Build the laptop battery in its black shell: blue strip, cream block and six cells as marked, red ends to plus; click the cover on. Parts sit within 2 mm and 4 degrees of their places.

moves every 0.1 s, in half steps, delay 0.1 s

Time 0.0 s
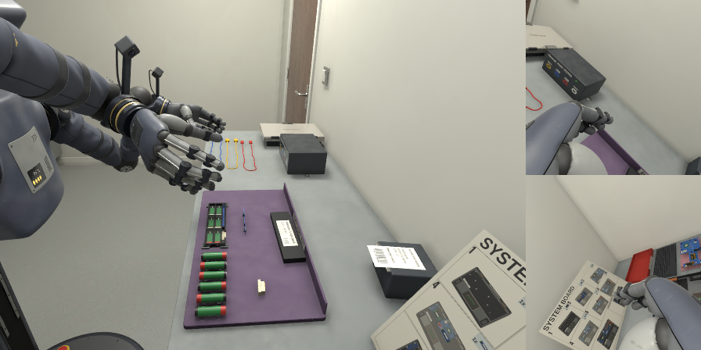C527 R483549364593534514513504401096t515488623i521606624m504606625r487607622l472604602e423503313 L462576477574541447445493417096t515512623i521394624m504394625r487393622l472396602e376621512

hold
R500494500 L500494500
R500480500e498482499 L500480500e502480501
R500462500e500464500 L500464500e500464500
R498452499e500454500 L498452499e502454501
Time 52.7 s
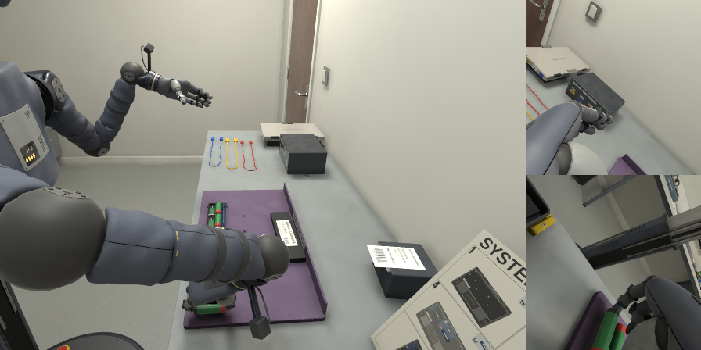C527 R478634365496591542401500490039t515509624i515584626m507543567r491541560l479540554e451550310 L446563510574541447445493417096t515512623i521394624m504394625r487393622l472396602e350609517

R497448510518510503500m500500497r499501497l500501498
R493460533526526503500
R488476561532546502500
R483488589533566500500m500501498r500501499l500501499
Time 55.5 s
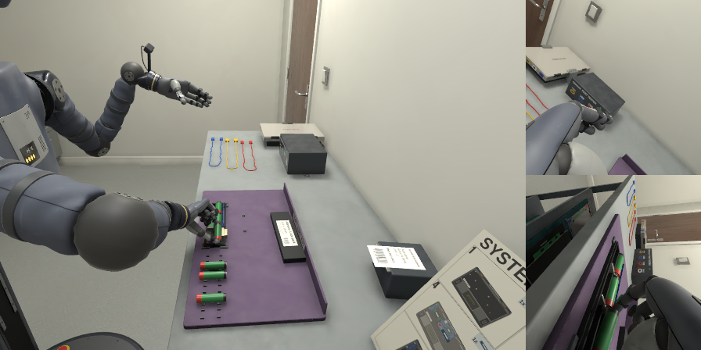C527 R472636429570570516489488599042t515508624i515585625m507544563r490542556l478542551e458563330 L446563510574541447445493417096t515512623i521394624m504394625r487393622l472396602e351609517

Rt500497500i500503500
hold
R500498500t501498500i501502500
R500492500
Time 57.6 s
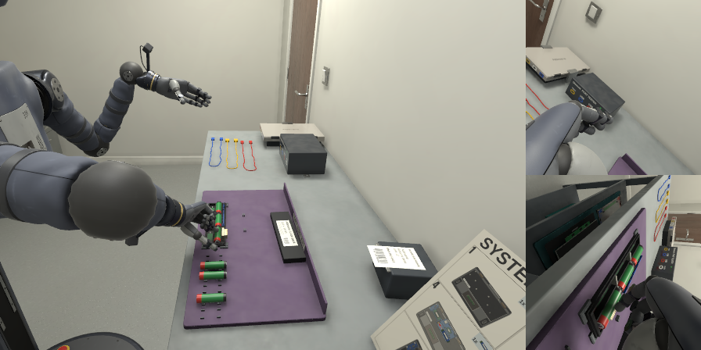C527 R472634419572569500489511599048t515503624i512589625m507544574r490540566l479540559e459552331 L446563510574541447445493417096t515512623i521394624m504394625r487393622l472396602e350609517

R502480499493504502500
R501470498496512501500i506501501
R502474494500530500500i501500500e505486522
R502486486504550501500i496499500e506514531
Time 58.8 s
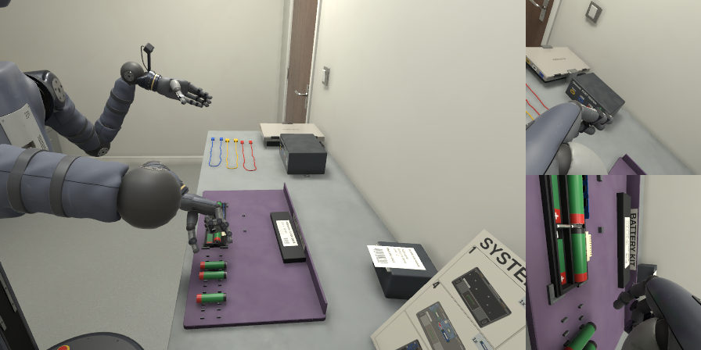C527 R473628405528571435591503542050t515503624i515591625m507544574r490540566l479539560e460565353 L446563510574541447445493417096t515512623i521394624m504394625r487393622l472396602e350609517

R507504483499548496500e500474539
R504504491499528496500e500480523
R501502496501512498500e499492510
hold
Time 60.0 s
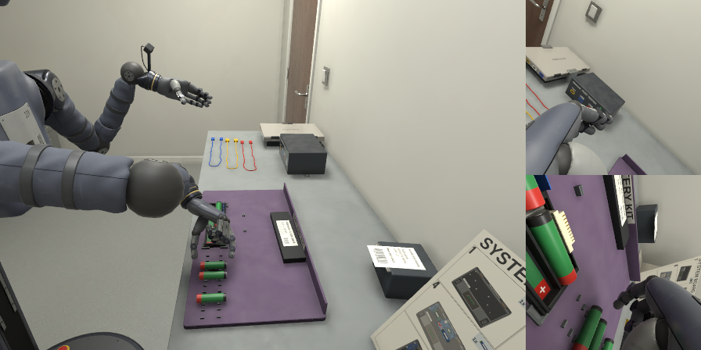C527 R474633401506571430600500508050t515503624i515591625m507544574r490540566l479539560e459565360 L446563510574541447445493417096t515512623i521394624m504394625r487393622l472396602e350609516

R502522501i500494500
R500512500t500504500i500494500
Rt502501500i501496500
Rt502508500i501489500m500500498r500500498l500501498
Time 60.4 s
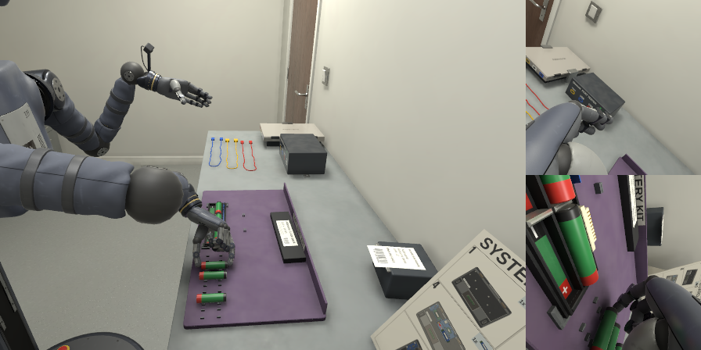C527 R475638400507571430599499510041t514509624i515586625m507544574r490540566l479539560e458568360 L446563510574541447445493417096t515512623i521394624m504394625r487393622l472396602e350609516

R500502500t502516499i502483499m500500497r500500497l501500497
Rt502518499i502482499m500500497r500500497l501500497
Rt502519498i502482498m500500497r500500497l501501497
R498498499t502518498m500500497r500500497l501500497
R500488500i501481498m500500497r500500497l500500498
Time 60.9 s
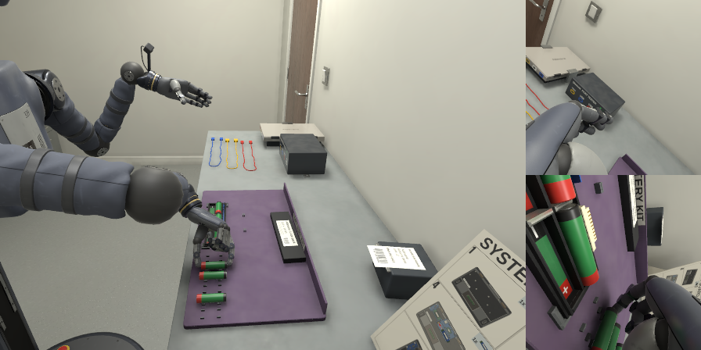C527 R475638400507571430600499510039t514510625i515585625m507544570r490540562l479540556e458568360 L446563510574541447445493417096t515512623i521394624m504394625r487393622l472396602e350609516

R500474500m500500497r500500497l500500498
R499460504498498499500e506470502
R497456512498492499500m500500497r500501498l500501498
R490466537499474502500
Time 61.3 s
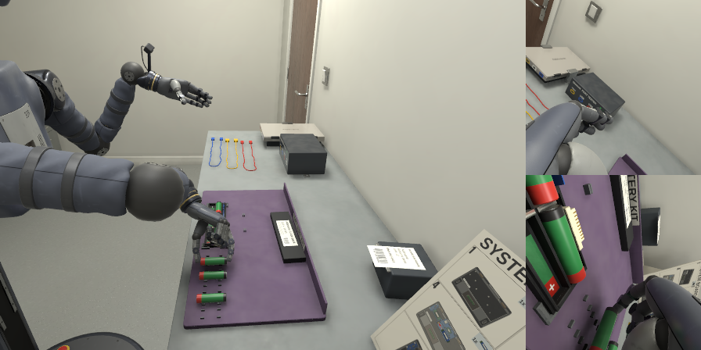C527 R474632401509570429599499511039t515510624i514584625m507544566r491540559l479540553e459563360 L446563510574541447445493417096t515512623i521394624m504394625r487393622l472396602e350609517

R484482562499454502500
R474494592500432500500t500518498m500501498r499501499l500501499
R468500614500414500500e492472546
R465500625500406500500e495470534
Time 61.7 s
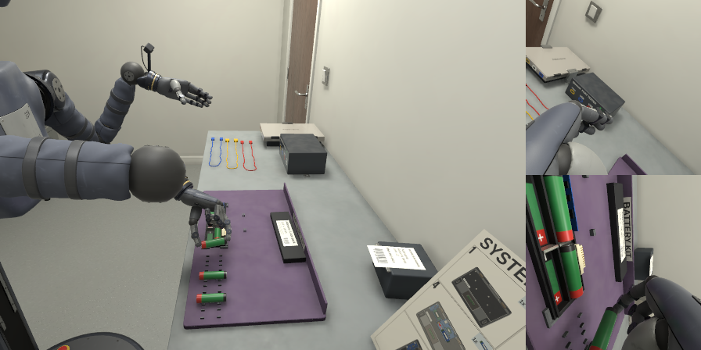C527 R472628413529570435591500541039t515510624i514584625m507544564r490541557l479541552e459559365 L446563510574541447445493417096t515512623i521394624m504394625r487393622l472396602e350609517

R465500625502402501500r500501499l500501499e497496512
R467500624501402502500e501518490
R473502619501404502500e503520480
R477508604502414501500e503520482
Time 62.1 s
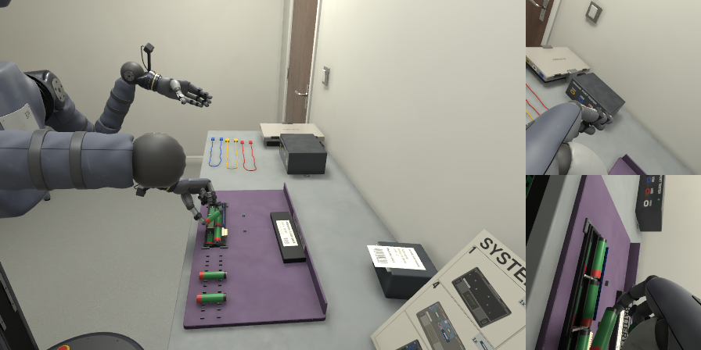C527 R466628445566571475534501594040t515510624i514584625m507545563r490542556l478542551e458558368 L446563510574541447445493417096t515512623i521394624m504394625r487393622l472396602e350609517

R482510584502430501500
R490512555502456501500
R497510528502476501500
R500506508
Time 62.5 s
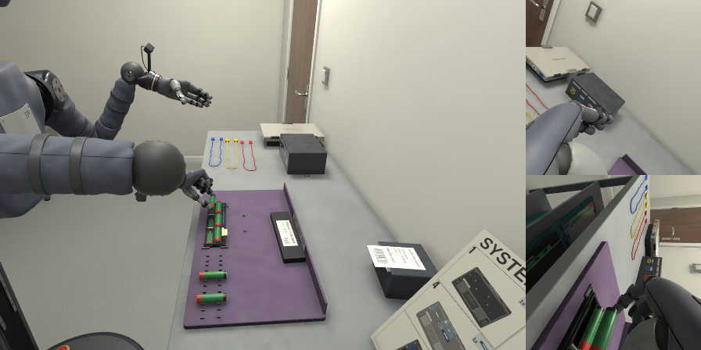C527 R463630461571570504493501600040t515510624i514584625m507545563r490542556l478542551e458560368 L446563510574541447445493417096t515512623i521394624m504394625r487393622l472396602e350609517

R502502501
R502500501502500501500
R500500500
hold
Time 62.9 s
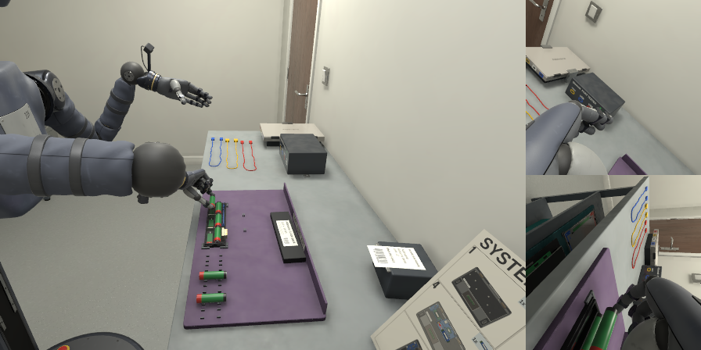C527 R463631463570571508489500599040t515510624i514584625m507545563r490542556l478542551e458560368 L446563510574541447445493417096t515512623i521394624m504394625r487393622l472396602e350609517

hold
R501506498
R502512499
R502518499
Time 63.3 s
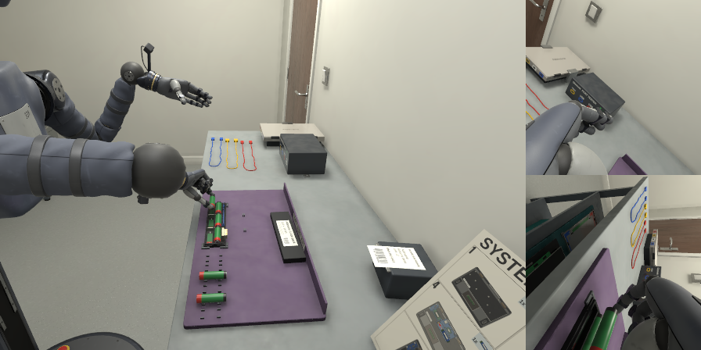C527 R463632463570571508489500599040t515510624i514584625m507545563r490542556l478542551e458561368 L446563510574541447445493417096t515512623i521394624m504394625r487393622l472396602e350609517

R500520500t500513499i502486499r500501500
R498518499t500505500i501495500
R498514499t500499500i500501500r500499500
Rt500498500i499502500r500499500
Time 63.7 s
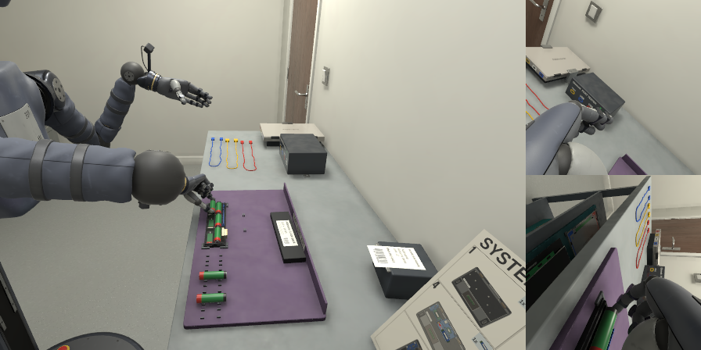C527 R463636463570571508489500599040t515509624i515585625m507545563r490543556l478542551e458564368 L446563510574541447445493417096t515512623i521394624m504394625r487393622l472396602e350609517

R501504498t501497500i500503500
Rt501497500i500503500
hold
R500498500m500499504r500499502l500499501
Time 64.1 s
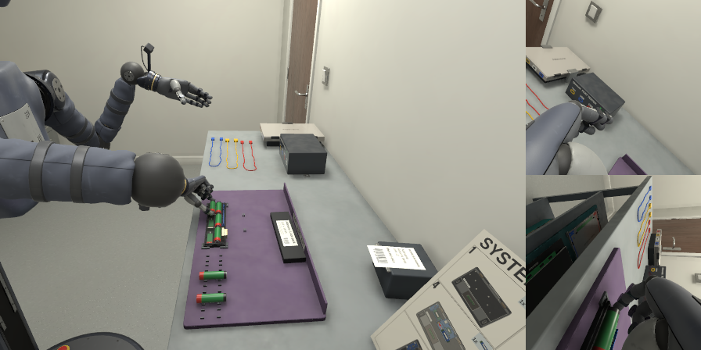C527 R463637463570571508489500599046t515506624i515589625m507545563r490542556l478542551e457565368 L446563510574541447445493417096t515512623i521394624m504394625r487393622l472396602e350609517

R500488500m500498507r500499506l501498505
R499480498498498499500m500498507r500499505l500498504
R501476480492500500500m500500506l501498504
R501478463486502498500m500501504r500500502l501498503e508480477
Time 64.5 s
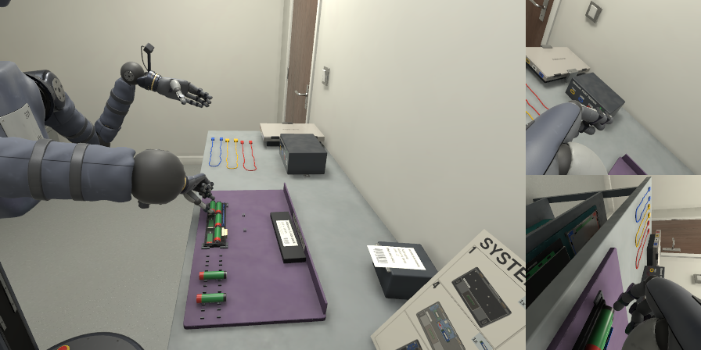C527 R463633461570571506489503599046t515505624i515589625m507543571r490540561l478540555e458561367 L446563510574541447445493417096t515512623i521394624m504394625r487393622l472396602e350609517

R500484454482502497500m499501503r500500502l501499503e509480473
R500494454482500497500r500500502
R501508471m500500501r500500502
R500522492r500500502l500500501
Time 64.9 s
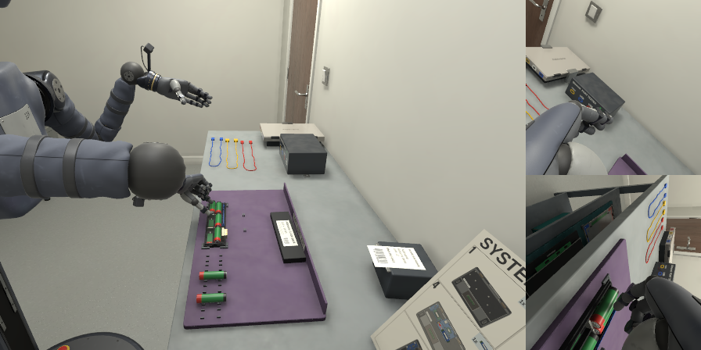C527 R463632452572570498489514598046t515505624i515589625m506544574r490540564l479538558e459558363 L446563510574541447445493417096t515512623i521394624m504394625r487393622l472396602e351609517

R500528500r500500502
R501528498498500501500l500501501e496528499
R499522498i504501501
hold
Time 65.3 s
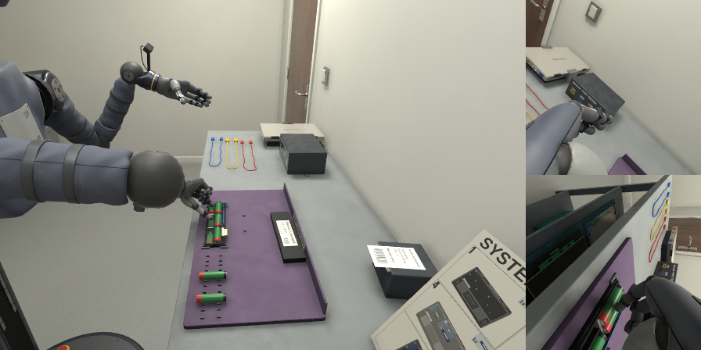C527 R464634452572569499490513599046t515505624i512589625m506544574r490540566l479539559e459562362 L446563510574541447445493417096t515512623i521394624m504394625r487393622l472396602e350609517

R494516498i505500501
Ri506500501
hold
Ri507500501
hold
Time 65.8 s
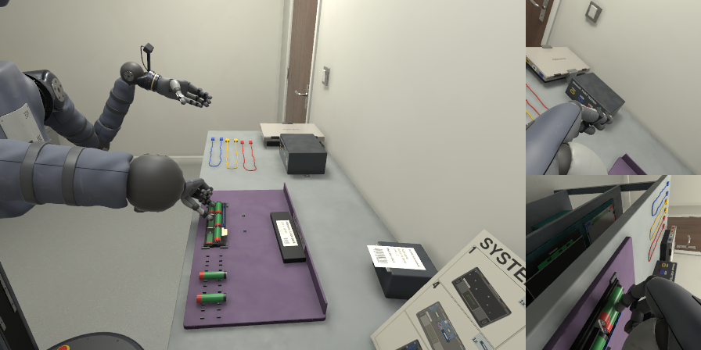C527 R464634452572569499490512599046t515505624i512589625m506544574r490540566l479539559e459563362 L446563510574541447445493417096t515512623i521394624m504394625r487393622l472396602e350609517

Ri508500501
R494510498t500497500i509502501
R494500498i510503501
R495486497495500503500
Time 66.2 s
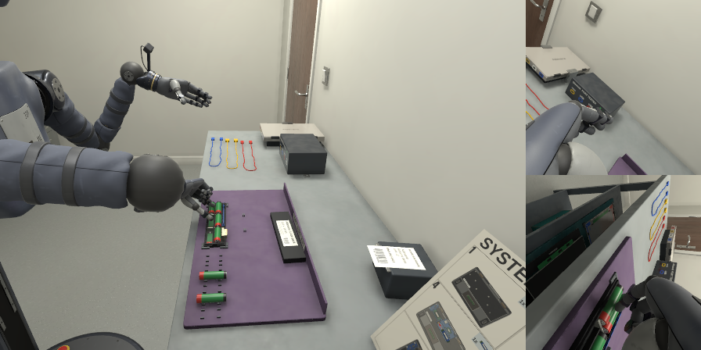C527 R464634452572569499490512599047t515504624i513589625m506544574r490540566l479539559e459563362 L446563510574541447445493417096t515512623i521394624m504394625r487393622l472396602e350609517

R496474493495504503500
R497470481498514501500i505501500
R507476458502534501500i499500500
R516490432504554499500i495500500e502510484
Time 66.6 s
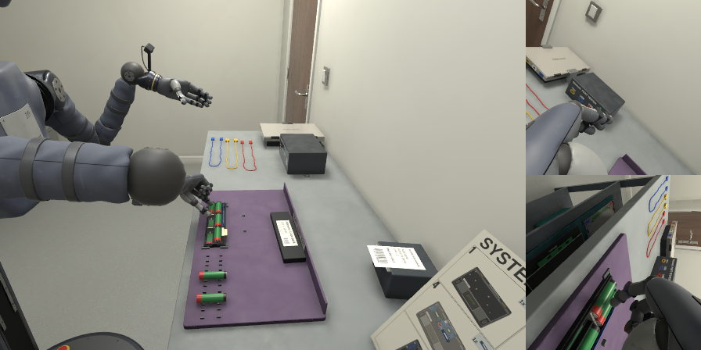C527 R464630450571570494495513599051t515502624i522592626m506544574r490540566l479539559e460559361 L446563510574541447445493417096t515512623i521394624m504394625r487393622l472396602e350609517

R525498405504574499500i494499500e500520485
R528500392507588498500e496534482
R531500384507594496500e495538480
R533500381506596493500e495534478
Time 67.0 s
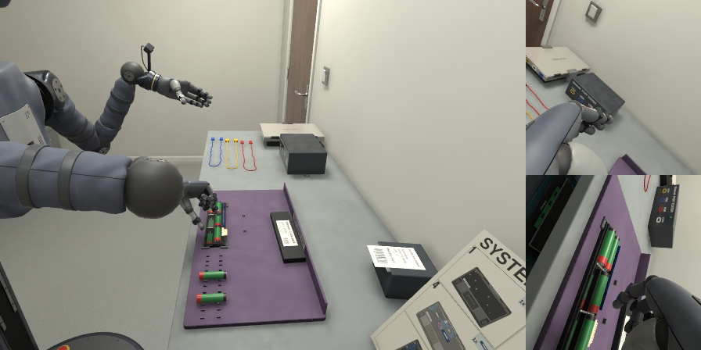C527 R468628430560571463544509589050t515502624i516591626m506544574r490540566l479539559e459564357 L446563510574541447445493417096t515512623i521394624m504394625r487393622l472396602e350609517

R534500379504596493500e494534474
R532500386502590492500e497522472
R528504400502580494500e503492482
R522504423500562494500e508468494
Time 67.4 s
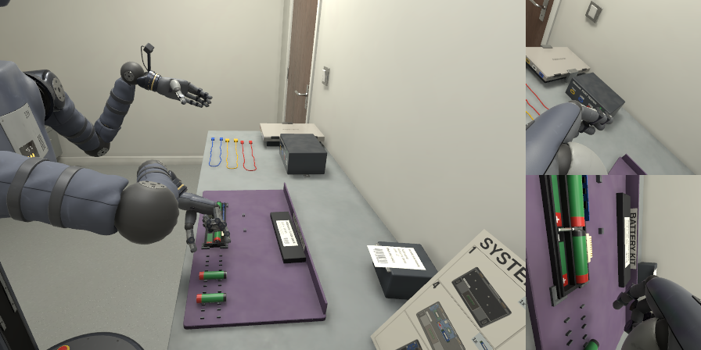C527 R473629401523571434594503535050t515502624i516591626m506544574r490540566l479539559e459569349 L446563510574541447445493417096t515512623i521394624m504394625r487393622l472396602e350609517

R517502451499538496500e506470502
R509502475499520498500e502486499
Re500498500
R501502498
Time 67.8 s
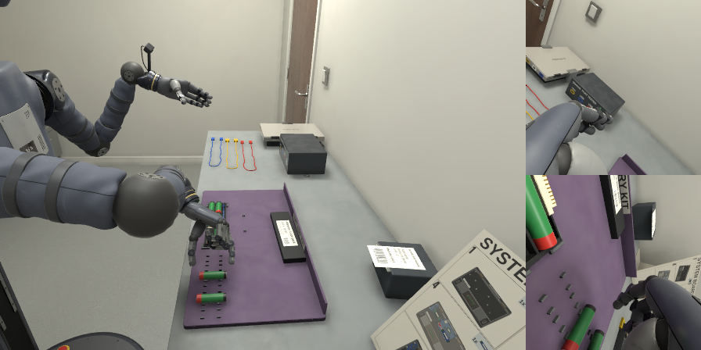C527 R475629392507570429599500510050t515502624i516591626m506544574r490540566l479539559e460565349 L446563510574541447445493417096t515512623i521394624m504394625r487393622l472396602e350609516

hold
hold
R499508502e500498506
R500518500e501492511
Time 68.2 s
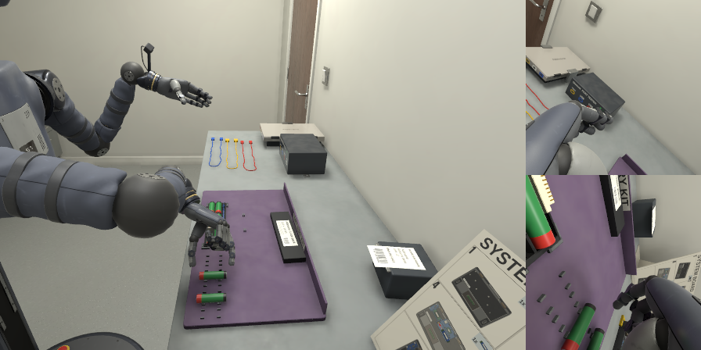C527 R475629392507570429599500510050t515502624i516591626m506544574r490540566l479539559e460565349 L446563510574541447445493417096t515512623i521394624m504394625r487393622l472396602e350609516

R502528501501498498500e501492513
R502534501t500504500i500498500e500494515
R500530500t500511500i500490500e499502512
R500522500e500502508
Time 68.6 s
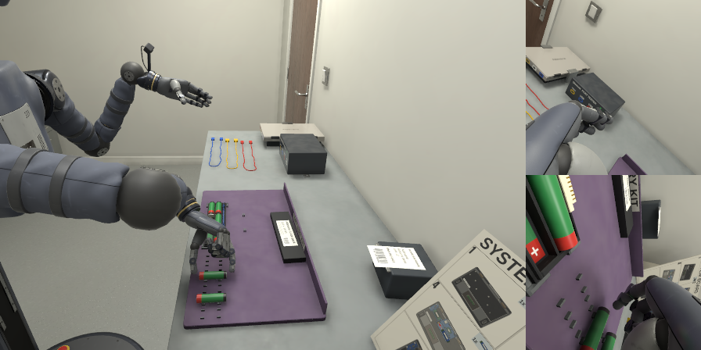C527 R476636392508570429599499511047t515504624i516590626m506544574r490540566l479539559e460564352 L446563510574541447445493417096t515512623i521394624m504394625r487393622l472396602e350609516

R500512500t499504500i499498499e499504502
Rt501503500i500499500
Rt502510500i501492500m500500498r500500498l500500498
Rt502516499i501484499m500500497r500500497
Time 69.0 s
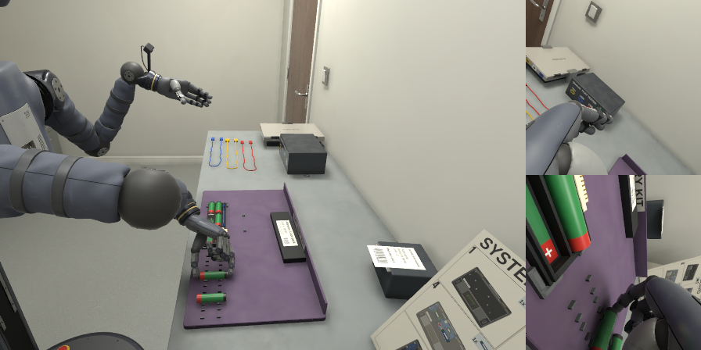C527 R475638392508570430599499511041t514509624i515586626m506544574r490540566l479539559e460565353 L446563510574541447445493417096t515512623i521394624m504394625r487393622l472396602e350609517

Rt502517499i501484499m500500497l501500497
Rt502519498i501483498m500500497r500500497
R500500500i501483498m500500497r500500497l501501498
R500488500m500500497r500500497l500500498e503480503
R500474500m500500497r500500497l500500498e506460510
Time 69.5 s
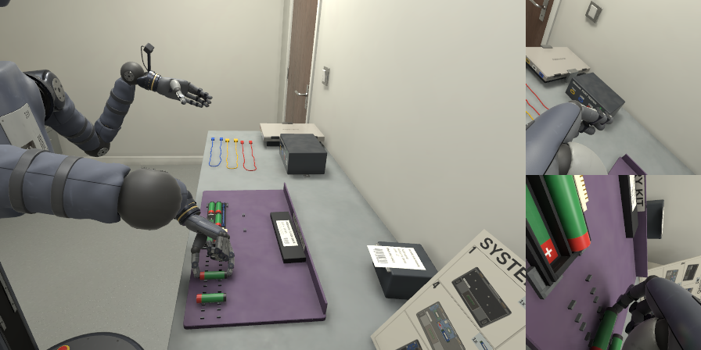C527 R475638392508570430599500511039t515510624i515584625m506544569r490540562l479540556e460565353 L446563510574541447445493417096t515512623i521394624m504394625r487393622l472396602e350609517

R499460504500496500500e505456503
R495456511500492500500i502482499m500500497r500501497l500501498e504462501
R490466529501476498500e501470511
R484482552501454498500t500518498m500500497l500501498e500482516
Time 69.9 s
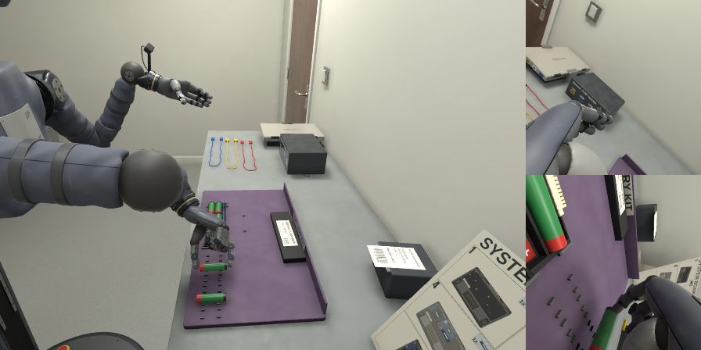C527 R475630393510571430599499514039t515510624i515585625m506544566r491540559l479540553e461557354 L446563510574541447445493417096t515512623i521394624m504394625r487393622l472396602e351609517

R475494578501432496500m500501498r499501499e498488522
R470498598503416495500e499488520
R468500607505406495500e499512496 Le499500498
R468502605505404495500r500501499l500501499e502532468
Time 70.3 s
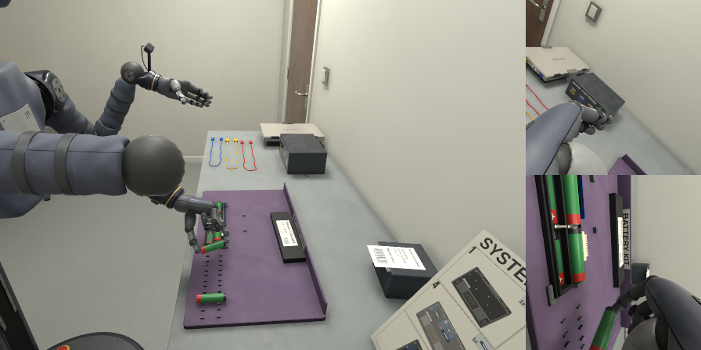C527 R472628412548571448577496564039t515510624i516585626m506545563r490542557l479541551e460555358 L446563510574541447445493417096t515512623i521394624m504394625r487393622l472396602e351609517

R473500603507404496500e501508471
R474502599507404498500e504478478
R479504588507416498500e503476482
R484512570506432500500e502488484
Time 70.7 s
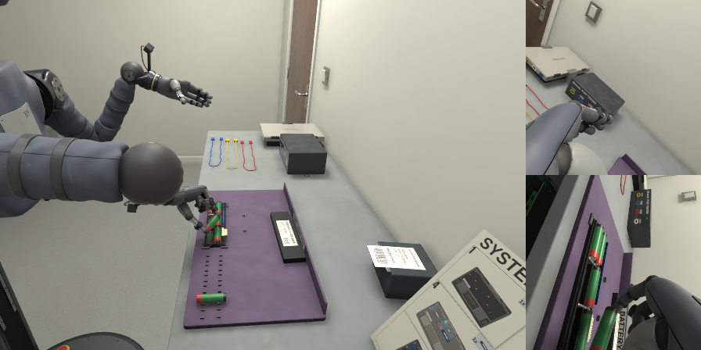C527 R467628433570570487525492596039t515510624i516585626m506545563r490542556l478542551e461554354 L446563509574541447445493417096t515512623i521394624m504394625r487393622l472396602e350609517

R492512546504456501500e501498488 Le499498498
R498512522503476503500e500504492
R500506508e500506494
hold
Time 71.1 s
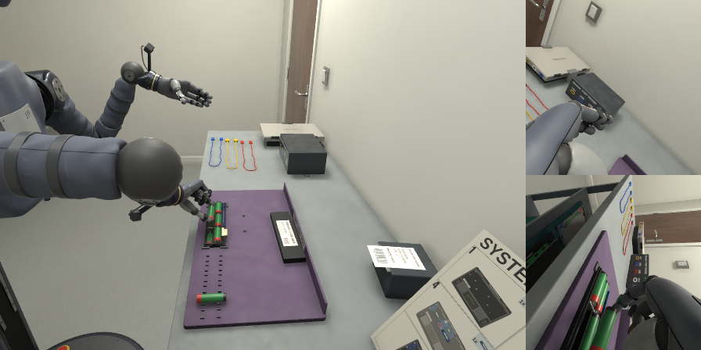C527 R465630445570570514490489599039t515510624i516585626m506545563r490542556l478542551e461553353 L446563510574541447445493417096t515512623i521394624m504394625r487393622l472396602e350609517

R500500500500500500500
hold
hold
hold
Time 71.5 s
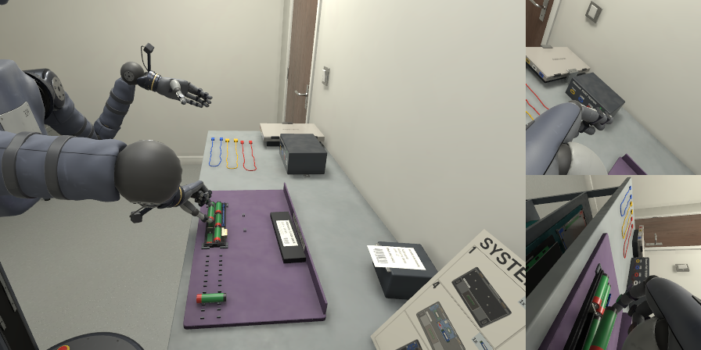C527 R465631445570570515489489599039t515510624i516585626m506545563r490542556l478542551e461554352 L446563510574541447445493417096t515512623i521394624m504394625r487393622l472396602e350609516

R501502498
R501508498502498501500
R501514498
R501518498502498501500t501513499i500486499
R501516498t500504500i500495500
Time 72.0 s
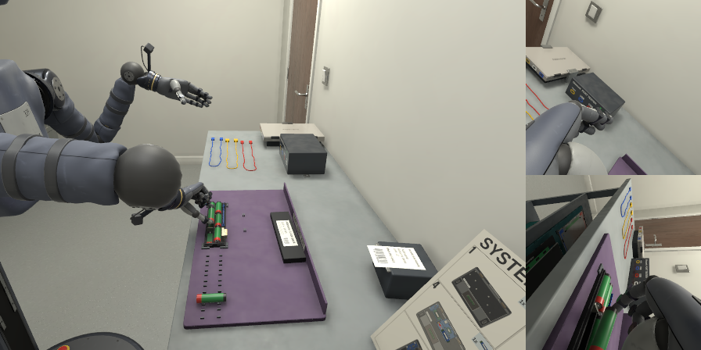C527 R465633445569570517489488599039t515510624i516585626m506545563r490542556l478542551e461556351 L446563510574541447445493417096t515512623i521394624m504394625r487393622l472396602e350609516

R501510498t500499500i500501500
R500506500t500498500i501502500
Rt500497500i500503500
Ri500503500
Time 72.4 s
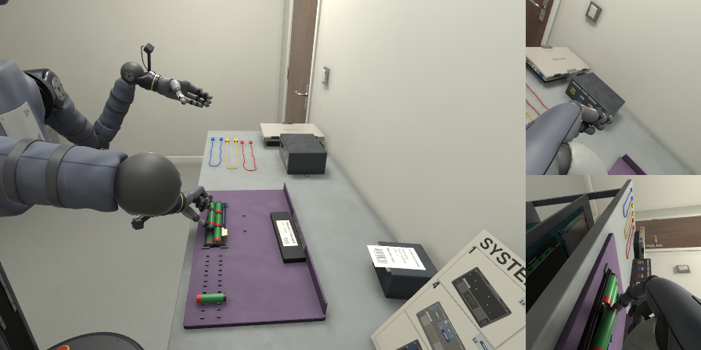C527 R465635445569570517488488598043t515508624i516587626m506545563r490542556l478542551e461558351 L446563510574541447445493417096t515512623i521394624m504394625r487393622l472396602e350609516

Rt500497500i500501500m500500502r500499502l500499501
R498498499m500499505r500497503
R498492499m500498507r500499506l501498505
R501486498498500499500i499500500m500499507r500499504l500499503
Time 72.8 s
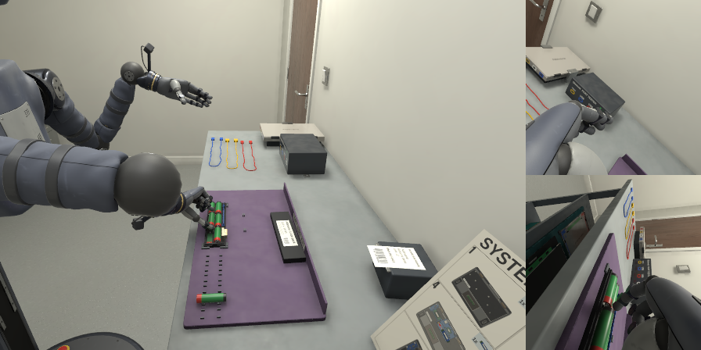C527 R465635445569570517488487598046t515505624i516589626m506544565r490541558l478541551e461558351 L446563510574541447445493417096t515512623i521394624m504394625r487393622l472396602e350609516

R501482482486502498500m500500506r500500503l501499506
R499482465472502497500r500500502
R499484458466502495500r500500502l501499504e499444510 Le499500502
R500492459466502495500m500500501r500500502l500500502e499464502
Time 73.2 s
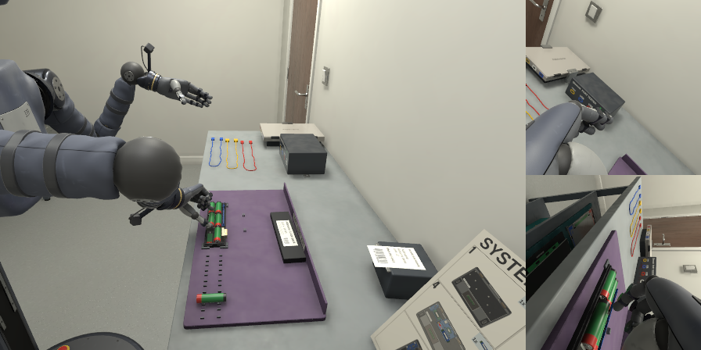C527 R465631440570571507489501599046t515505624i515589626m506544573r490540563l479539558e461548353 L446563510574541447445493417096t515512623i521394624m504394625r487393622l472396602e350609516

R499508473478500496500r500500502l500500501e502500494
R501522490r500500502e501524496 Le501500502
R501528498
R501528498499502502500i502501500
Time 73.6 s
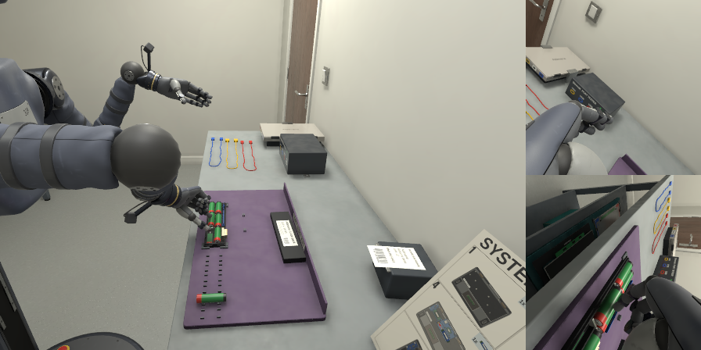C527 R465633435572569499489513598046t515505624i512588625m506543574r490540565l479539560e461550352 L446563510574541447445493417096t515512623i521394624m504394625r487393622l472396602e350609516

R502522501i504501500
hold
Ri505502501
Ri505503501
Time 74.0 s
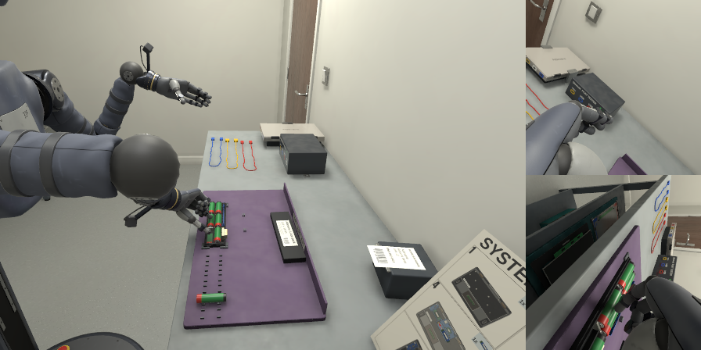C527 R465634435572569500489511599046t515505624i512588625m506543574r490540566l479539560e461552351 L446563509574541447445493417096t515512623i521394624m504394625r487393622l472396602e350609516

Ri506503501
hold
R503516497t500498500i507506501
R503506497i508506501
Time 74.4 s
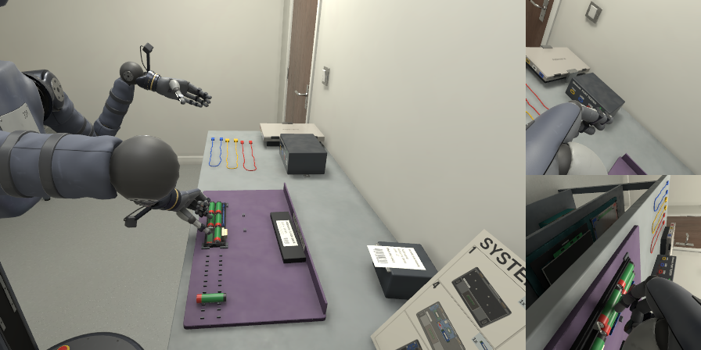C527 R465634435572569500489511599046t515505624i512588625m506543574r490540566l479539560e461552351 L446563509574541447445493417096t515512623i521394624m504394625r487393622l472396602e350609516

R503494497i509506501
R501480496493504502500i508505500
R501472490496510501500i505504500
R506474469500528500500i500501500
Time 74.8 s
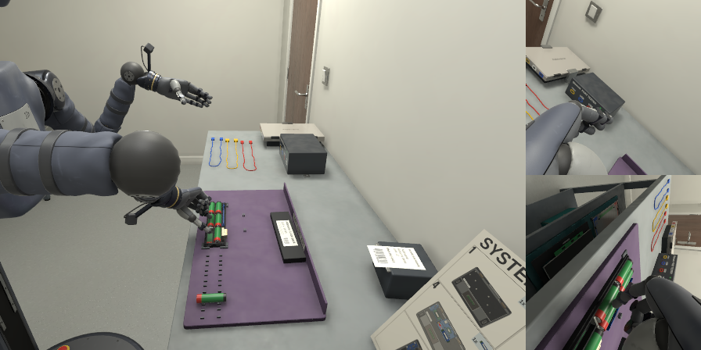C527 R465632434571570498491513599050t515503624i519593626m506543574r490540566l479539560e461549351 L446563510574541447445493417096t515512623i521394624m504394625r487393622l472396602e350609517

R513484441504548501500i495498500e499506487
R520496414506568500500e503520482
R527500396507584498500i496497500e501528480
R532500386507592496500e498538477
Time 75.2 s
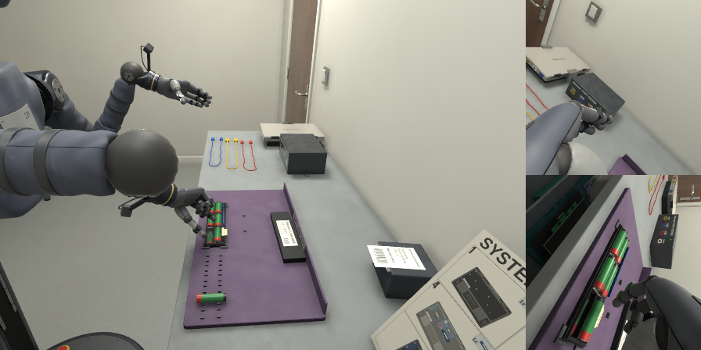C527 R468628419565571472530510595050t515503624i516592626m506543574r490540566l479539560e461551346 L446563510574541447445493417096t515512623i521394624m504394625r487393622l472396602e350609517

R532500384505594495500e497540472
R533500381506596493500e497534466
R533502383504594493500e495532464
R532502395502584492500e495524465
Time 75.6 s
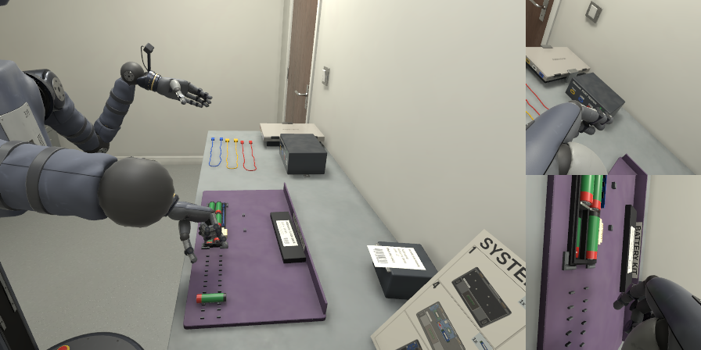C527 R473628392535571439584504554050t515503624i515591626m506543574r490540566l479539560e460558339 L446563510574541447445493417096t515512623i521394624m504394625r487393622l472396602e350609517

R527506412502570494500e495514472
R518506441499548496500e498502483
R509504467499526496500e501492498
R504502486499510498500e501492502
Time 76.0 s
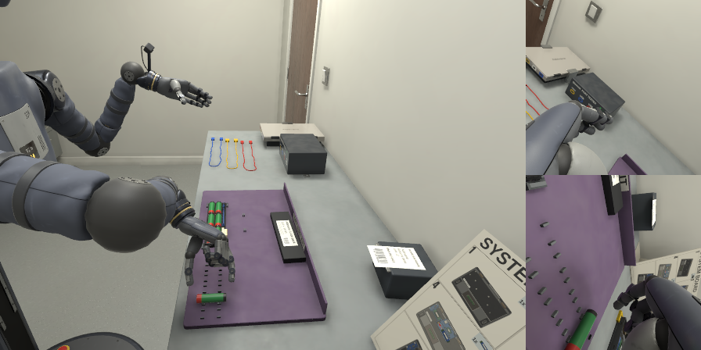C527 R477629377510571430599501514050t515503624i515591626m506543574r490540566l479539560e459560334 L446563510574541447445493417096t515512623i521394624m504394625r487393622l472396602e350609517

hold
R502500501500500500500
hold
hold
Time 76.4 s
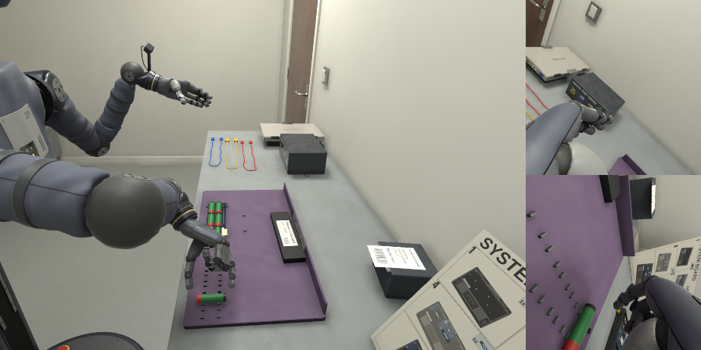C527 R477629375507571430600500510050t515503624i515591626m506543574r490540566l479539560e459559335 L446563510574541447445493417096t515512623i521394624m504394625r487393622l472396602e350609517

hold
R500508500
R500518500500498500500
R498528499
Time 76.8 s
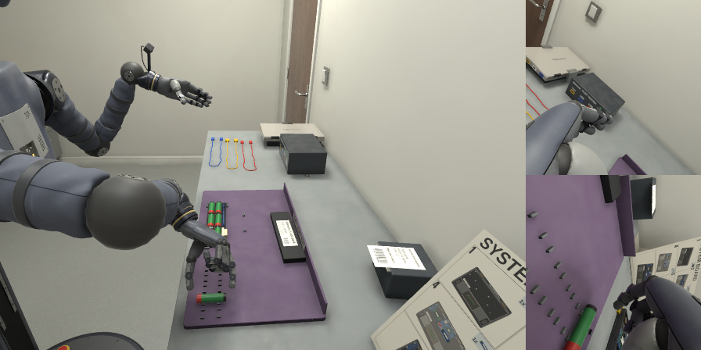C527 R477630375507571430599500510050t515503624i515591626m506543574r490540566l479539560e459559335 L446563510574541447445493417096t515512623i521394624m504394625r487393622l472396602e350609517

R499534498500498500500t500504500i500498500
R501532498t500511500i500490500
R500522500t500510500
R499512502t500499500i500497500
